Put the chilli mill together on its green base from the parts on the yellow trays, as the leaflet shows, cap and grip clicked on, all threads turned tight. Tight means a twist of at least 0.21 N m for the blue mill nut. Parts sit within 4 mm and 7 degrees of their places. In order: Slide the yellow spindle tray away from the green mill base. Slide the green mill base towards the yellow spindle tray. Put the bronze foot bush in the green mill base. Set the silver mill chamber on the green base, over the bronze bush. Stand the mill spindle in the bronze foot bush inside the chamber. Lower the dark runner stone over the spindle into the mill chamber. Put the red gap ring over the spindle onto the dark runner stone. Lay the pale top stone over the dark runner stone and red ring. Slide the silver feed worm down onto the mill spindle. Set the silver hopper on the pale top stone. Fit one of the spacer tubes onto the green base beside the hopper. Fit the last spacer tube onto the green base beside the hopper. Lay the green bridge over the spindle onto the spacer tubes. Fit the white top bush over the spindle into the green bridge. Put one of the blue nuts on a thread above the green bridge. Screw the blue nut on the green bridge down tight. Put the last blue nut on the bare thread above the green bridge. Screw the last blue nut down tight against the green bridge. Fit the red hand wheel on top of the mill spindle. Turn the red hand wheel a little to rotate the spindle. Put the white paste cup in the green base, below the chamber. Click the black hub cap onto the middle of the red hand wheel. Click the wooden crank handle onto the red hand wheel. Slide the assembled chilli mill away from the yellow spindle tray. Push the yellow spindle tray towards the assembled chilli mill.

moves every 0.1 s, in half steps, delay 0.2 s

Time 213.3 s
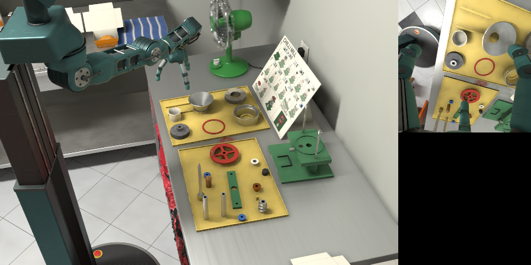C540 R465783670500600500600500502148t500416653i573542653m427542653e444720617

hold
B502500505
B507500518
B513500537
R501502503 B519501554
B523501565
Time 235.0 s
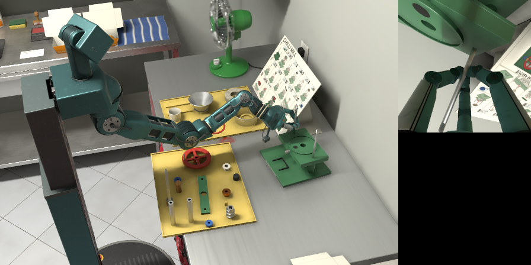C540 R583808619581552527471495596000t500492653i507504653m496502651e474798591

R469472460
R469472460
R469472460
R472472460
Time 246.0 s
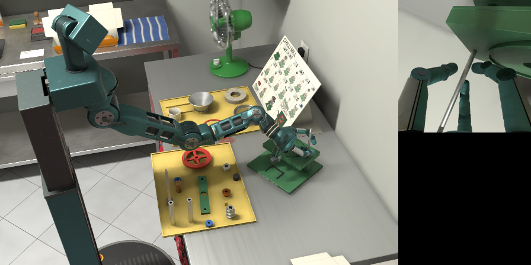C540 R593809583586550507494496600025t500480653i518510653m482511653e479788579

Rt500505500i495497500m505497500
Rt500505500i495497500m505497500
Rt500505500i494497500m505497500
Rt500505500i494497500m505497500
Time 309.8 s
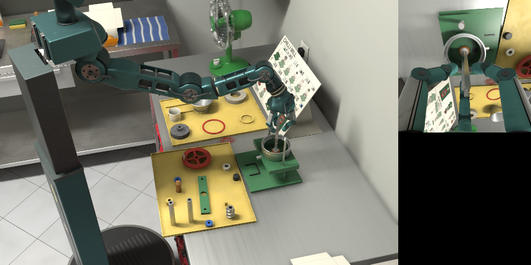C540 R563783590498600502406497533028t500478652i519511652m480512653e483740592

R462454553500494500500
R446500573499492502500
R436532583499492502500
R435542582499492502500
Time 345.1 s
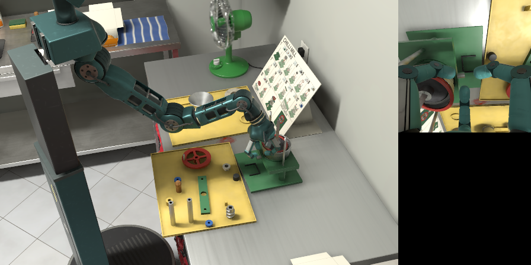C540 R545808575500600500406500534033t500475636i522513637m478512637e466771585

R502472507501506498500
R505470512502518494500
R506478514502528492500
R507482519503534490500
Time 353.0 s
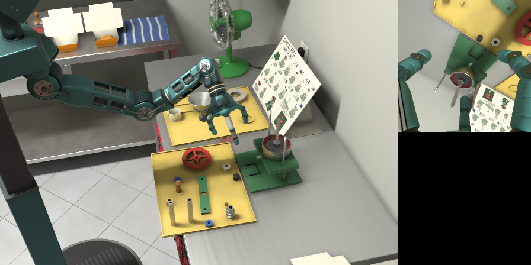C540 R515775568529596493482513598119t500432652i559534653m441534653e437754578

B498500508
B501500522
B501500540
R497498503 B500500555
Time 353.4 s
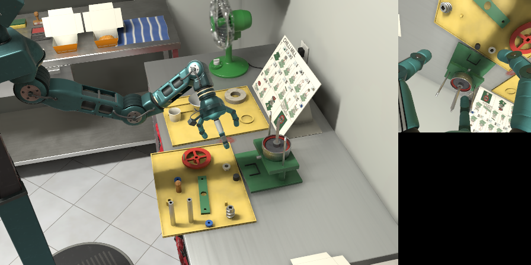C540 R511775568529596493481512597119t500432652i559534653m441534653e433754578

B500500566
B500500572
R501500503 B500500574
R503502504 B500500571
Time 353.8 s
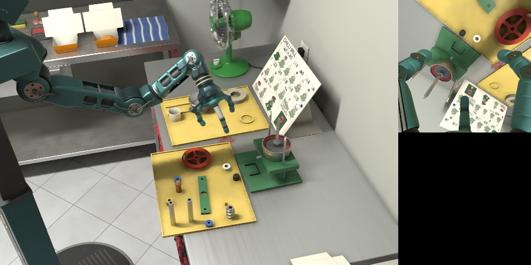C540 R506775595529596498466512593119t500432652i559534653m441534653e427754594

B500500565
B500500554
R498498496 B500500541
R501500496 B500500524
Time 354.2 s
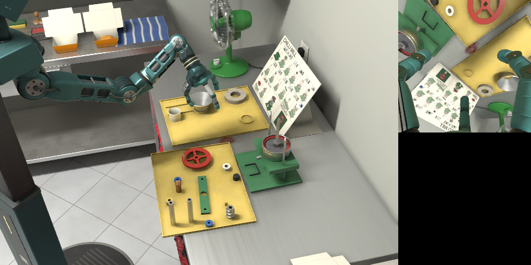C540 R494776627529596503448513585119t500432652i559534653m441534653e418754609

B502500509
R504502496 B509500500
B521500499
R503502503 B535500499
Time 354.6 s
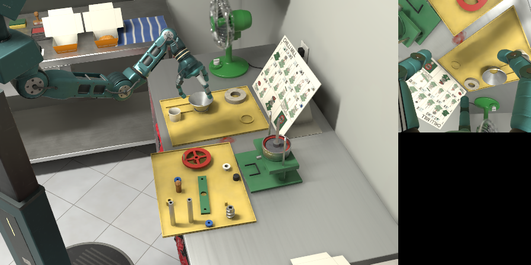C540 R489776636529596505443513581119t500432652i559534653m441534653e416754613

B547500499
B556500499
B563500500
B566500500
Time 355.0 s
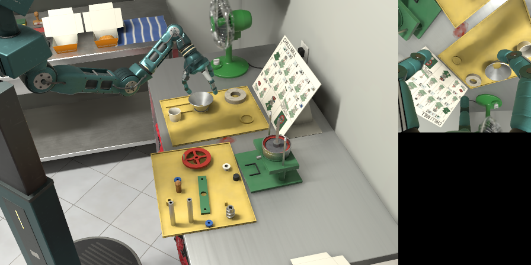C540 R498775647529596506443512581119t500432652i559534653m441534653e425754628

B567500499
B565500499
B561500499
B553500500
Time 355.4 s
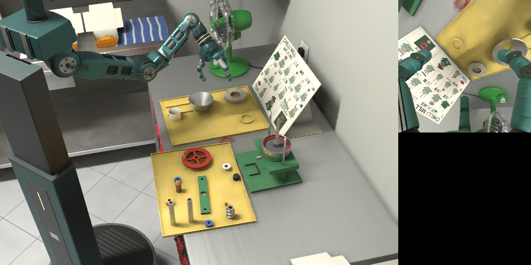C540 R513776670529596505443513581119t500432652i559534653m441534653e440754651

B544500500
B532500500
B519500500
B507500497
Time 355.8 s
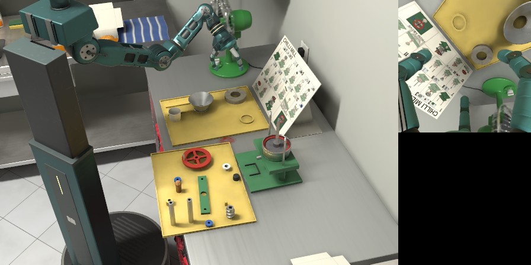C540 R524776689529596505443513581119t500432652i559534653m441534653e450754667

B501500488
B499500472
R501500496 B500500455
B500500442
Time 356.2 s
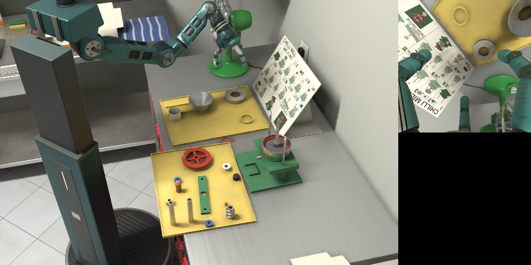C540 R527776688529596505445513583119t500432652i559534653m441534653e453754666

R506502499 B500500432
R502500497 B500500427
B500500426
B500500430
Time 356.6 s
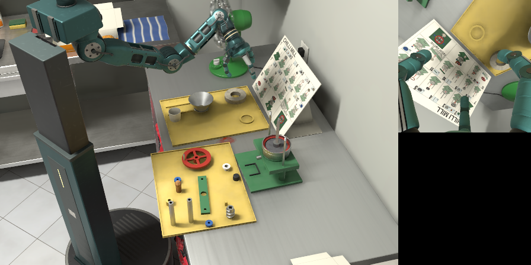C540 R539776661529596499460513591119t500432652i559534653m441534653e463754651

B500500437
B500500449
R500500504 B500500464
B500500481
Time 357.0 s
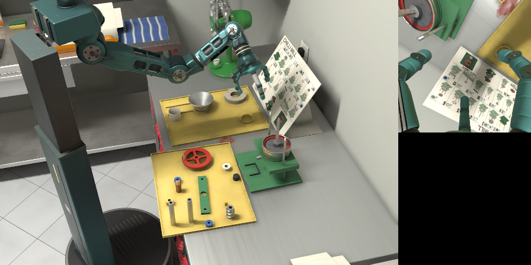C540 R546776628529596494478512597119t500432652i559534653m441534653e469754634

R498500506
R498500506
hold
hold
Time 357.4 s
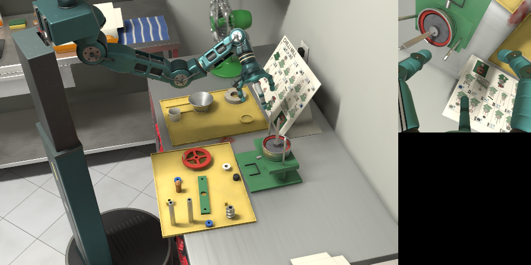C540 R547776620528596493483512598119t500432652i559534653m441534653e470754632

hold
R501500502500498500500
R502504521499488502500
R502508542497478503500
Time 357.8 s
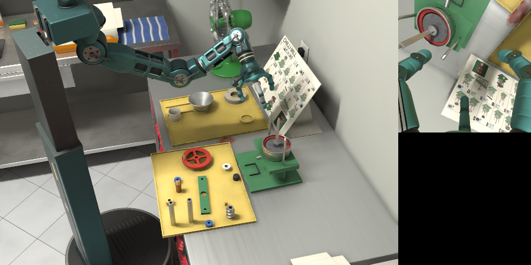C540 R547776621528596493483513598119t500432652i559534653m441534653e470754632

R503512557496470505500
R504512562496466505500
R501512565496464505500
R500512563496464505500
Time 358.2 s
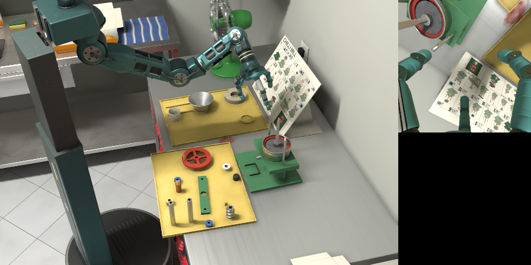C540 R548778630527596495467514593119t500432652i559534653m441534653e469754636

R499512565496464505500
R499512565496464505500
R496512566496464505500
R495512565496464505500
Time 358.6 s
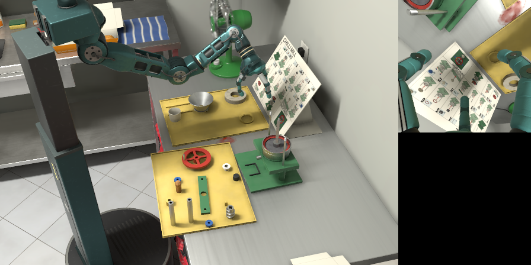C540 R548780643523597499443514581119t500432652i559534653m441534653e467755641

R493512565496464505500
R492512567496464505500
R490510566496464505500
R488510565496464505500
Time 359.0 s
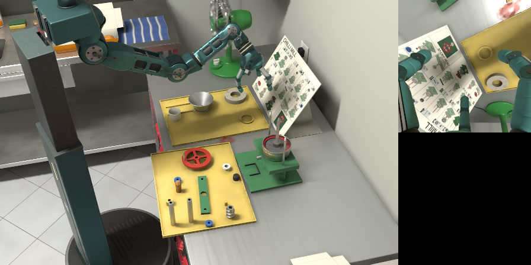C540 R546783657519598501424514563119t500432652i559534653m441534653e465755646

R487512563496466505500
R486512565498466506500
R484512564498466506500
R484512564496464505500
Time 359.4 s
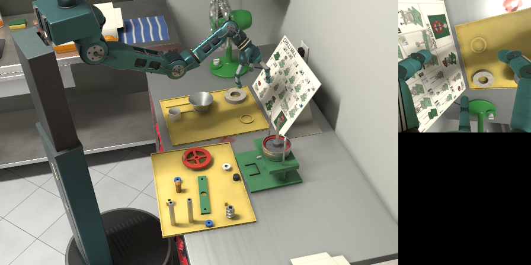C540 R544785670515599503410512542119t500432652i559534653m441534653e464754651

R482512564496464505500
R480512565496464505500
R478512564496464505500
R478512564496464505500
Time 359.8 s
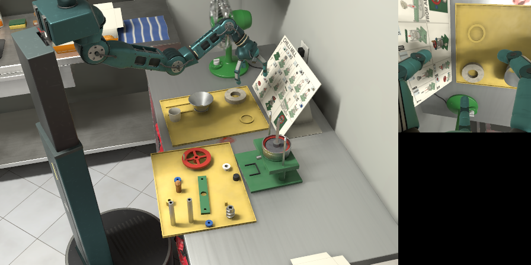C540 R540788684510599503402509518119t500432652i559534653m441534653e462753655

R477512562498466506500
R474512563498466508500
R472512563496464505500
R473510561496464505500
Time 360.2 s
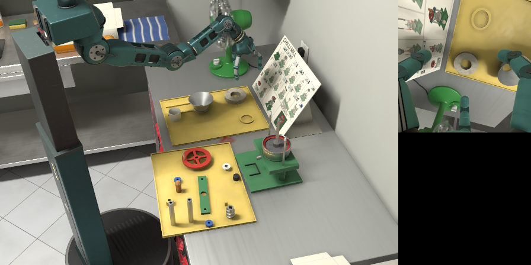C540 R535790697505600502400505492119t500432652i559534653m441534653e461750660

R473510554496468505500
R477508547499474504500
R485508527499484502500
hold
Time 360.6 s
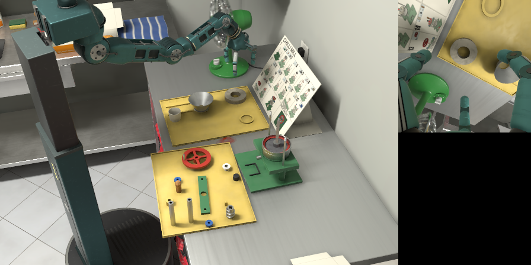C540 R529793709501600500405500469119t500432652i559534653m441534653e460746665

R500498500
hold
R500500500
R500508500e501506498
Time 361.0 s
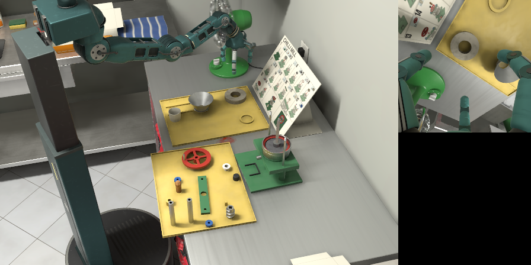C540 R528793711500600500407500464119t500432652i559534653m441534653e459745666

R500520500e501518498
R501534498e500532500
R501546498e500540500
R500548500e500540500
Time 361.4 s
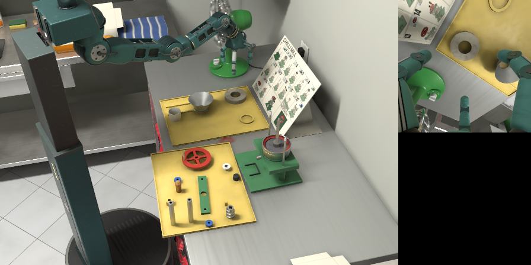C540 R528796711500600500407500464119t500432652i559534653m441534653e459749666

R500542500e500538500
R500536500e502536501
R500534500e502536501
R500538500e502538501
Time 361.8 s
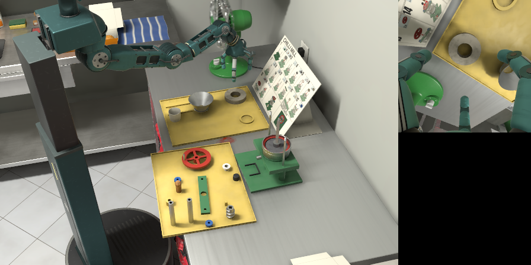C540 R528805711500600500407500464119t500432652i559534653m441534653e459757666

R500538500e500540500
R500540500e500540500
R500536500e502538501
R500538500e502538501
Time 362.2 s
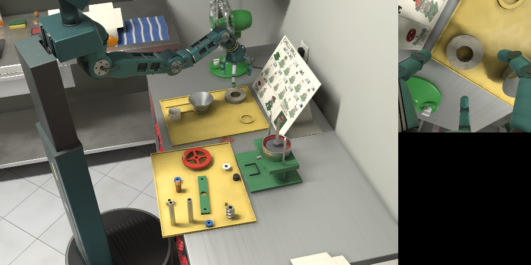C540 R528813711500600500407500464119t500432652i559534653m441534653e459765666

R500538500e500540500
R500540500e500540500
R500538500e500540500
R500538500e502540501
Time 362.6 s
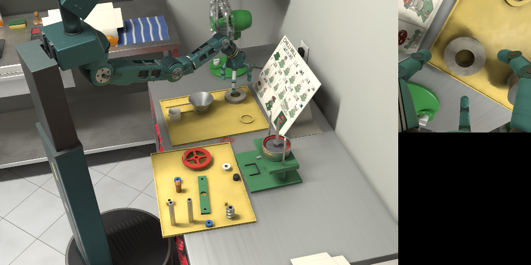C540 R528821711500600500407500464119t500432652i559534653m441534653e459773666

R500530500e502538501
R500516500e502526501
hold
hold
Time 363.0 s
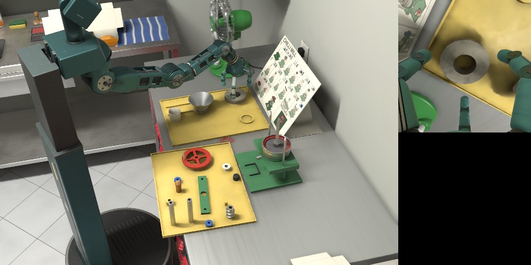C540 R528828711500600500407500464119t500432652i559534653m441534653e459780666

hold
hold
R500504500
R500518500
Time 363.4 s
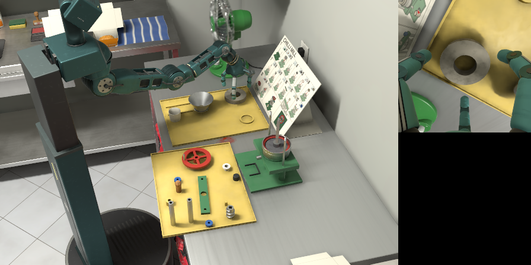C540 R528828711500600500407500464119t500432652i559534653m441534653e459780666

R500532500
R498538499
R500532500
R500520500
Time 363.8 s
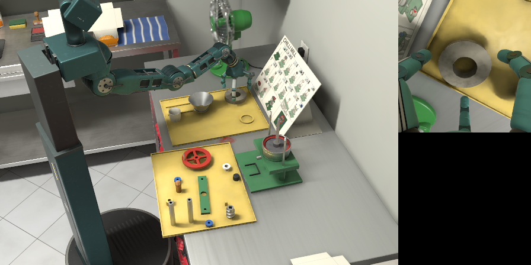C540 R528832711500600500407500464119t500432652i559534653m441534653e459781665

R500508500
hold
Rt500504500i498499500m502499500
Rt500506500i496498500m504498500
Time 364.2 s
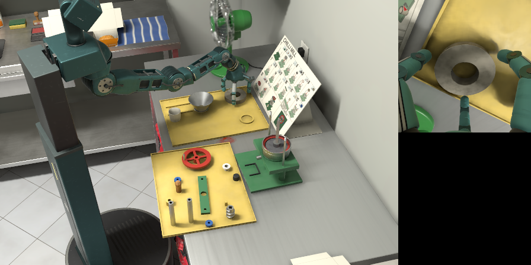C540 R528836711500600500407500464119t500432652i559534653m441534653e459782665

hold
Ri496498500m504498500
Ri496498500m504498500
Rt500501500i496498500m504498500
Rt500502500i496498500m504498500
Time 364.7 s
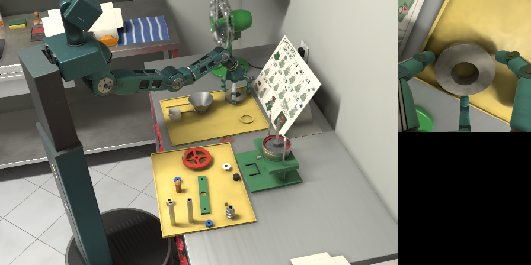C540 R528836711500600500407500464107t500438652i553531653m447531653e459782665

Rt500503500i496498500m504498500
Rt500504500i496498500m504498500
Rt500504500i496498500m504498500
Rt500503500i496498500m499500500
Rt500503500i499500500
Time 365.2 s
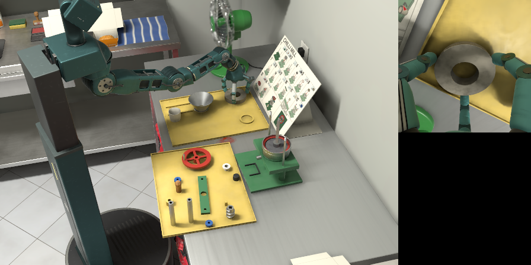C540 R528836711500600500407500464098t500442652i549528653m450529653e459782665

Rt500503500
Rt500504500
Ri494496500m506496500
Rt500512500i482489498m518490499
Rt500521497i471483494m529483495
Rt500523497i469482493m530483494
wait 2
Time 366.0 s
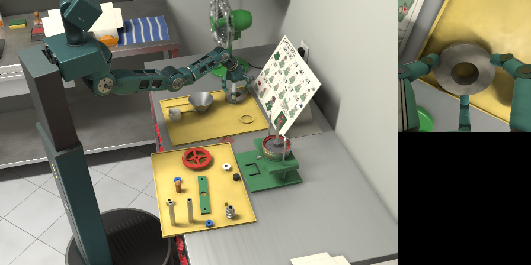C540 R528836711500600500407500464092t500446652i547527653m452528653e459782665

R500474500i470482492
R500446500
R500410500
R493398496
R479416485504500495500
R462450474507500492500
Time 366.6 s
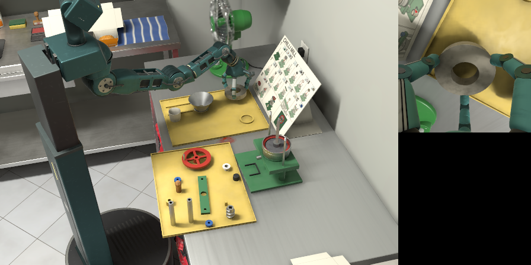C540 R528824711500600500407500464092t500447652i547527653m452528653e460779666

R450474466507500490500
R445474462510500488500
R433476452510500486500
R421478444512500483500
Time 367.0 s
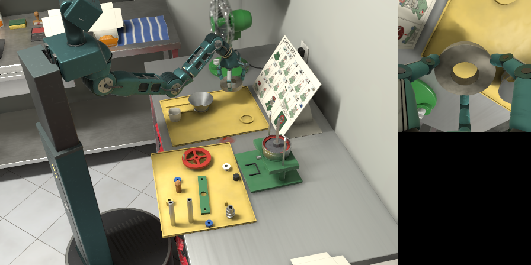C540 R521814706507600505407508464092t500447652i547527653m452528653e454794662

R412478439512500481500
R412478439514500481500
R426480448511500485500
R445484462508500488500
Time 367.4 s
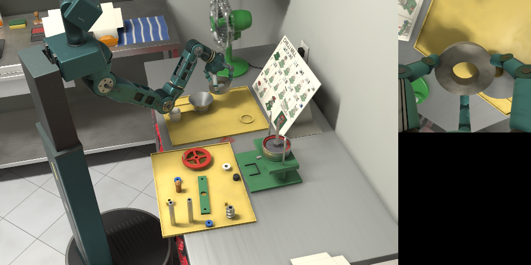C540 R505809695520597514409524466092t500447652i547527653m452528653e443810654

R469492480
Rm530484494
R500498500i470482492m530485494
Ri470482492m530485494
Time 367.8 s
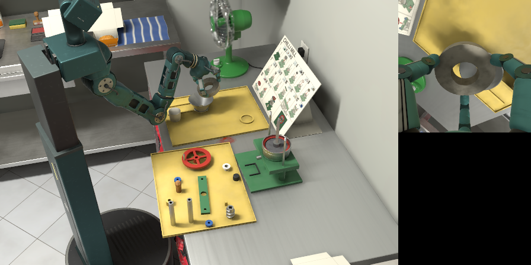C540 R495807688527594519411532468092t500447652i547527653m452528653e438816651

Ri470482492m530485494
Ri470482492m530485494
Ri470482492m530485494
R500496500i470482492m530485494
Ri470482492m530485494
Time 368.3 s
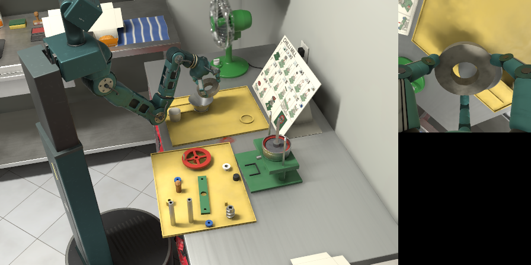C540 R496807688527595518411532467092t500447652i547527653m452528653e438815651

Ri470482492m530485494
Ri470482492m530485494
R499496498i470482492m530485494
Ri470481492m530485494 B497500496
Ri470481492m530485494 B489500485
Ri470481492m530485494 B477501469
R495494494502500499500i470481492m530485494 B465501453
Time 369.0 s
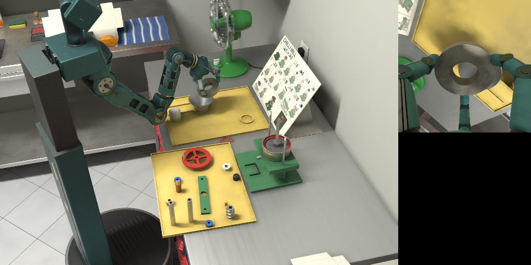C540 R496807687527595518411531468092t500447652i547527653m452528653e438815650

R494492492i470481492m530485494 B455502441
Ri470481492m530486494 B448503432
R497496495i470481492m530486494 B444504425
Ri470481492m530486494 B443504425
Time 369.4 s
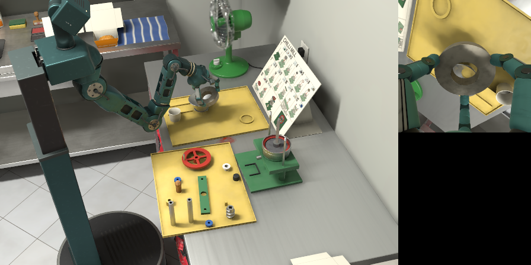C540 R493807663529594515407532481092t500447652i547527653m452528653e428815631

Ri470481492m530486494 B446504429
Ri470481492m530486494 B450503436
Ri470481492m530486494 B458502447
R502498504i470481492m530486494 B468502460
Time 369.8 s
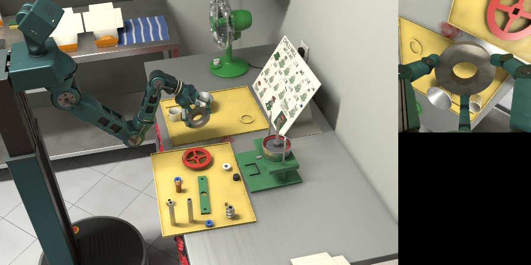C540 R481807626532594509405532501092t500447652i547527653m452528653e412815610

R503500506i470481492m530486494 B481501474
Ri470481492m530486494 B494501489
R505502505i470481492m530486494 B509500494
Ri470481492m531486494 B525500486
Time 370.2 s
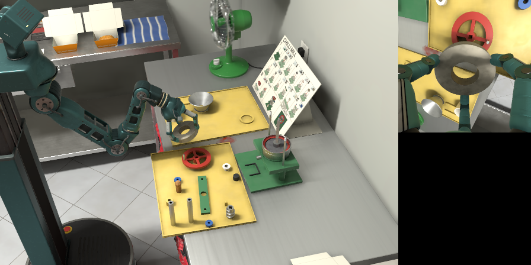C540 R472806610533594505406532511092t500447652i547527653m452528653e404815603

Ri470481492m531486494 B539500474
R508502497i470481492m531486494 B551499465
Ri470481492m531486494 B559498459
Ri470481492m531486494 B563498457
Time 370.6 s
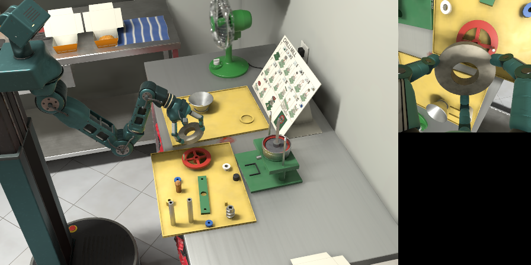C540 R484807606533594504407533514092t500447652i547527653m452528653e419815600

Ri470481492m531487494 B563498459
Ri470481492m531487494 B559498461
Ri470481492m530487494 B551498466
Ri470481492m530487494 B539499474
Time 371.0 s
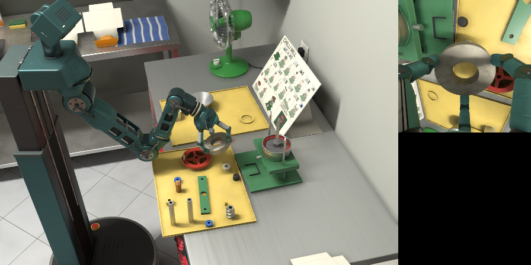C540 R511807590533594500409532525092t500447652i547527653m452528653e445815592

Ri470481492m530487494 B526499484
R493492503i470481492m530487494 B511500493
Ri470481492m530487494
Ri470481492m530487494
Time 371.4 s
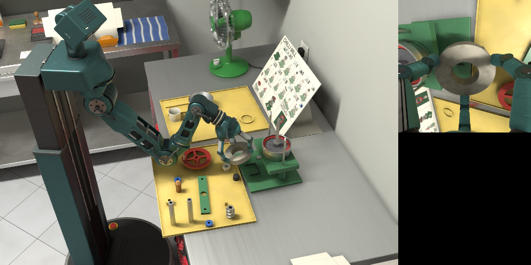C540 R525808578533594498411532532092t500447652i547527653m452528653e457815586

Ri470480492m530487494
Ri470480492m530487494
Ri470481492m530487494
Ri470481492m530487494
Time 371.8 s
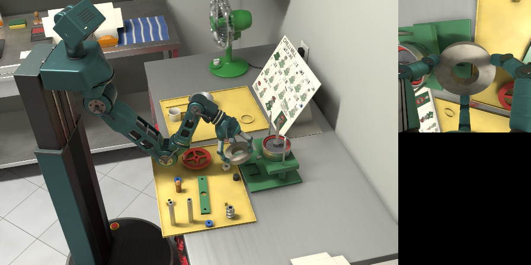C540 R524807579533594498411532532092t500447652i547527653m452528653e456815587

Ri470480492m530487494
Ri470480492m530487494
Ri470480492m530487494
Ri470480492m530487494
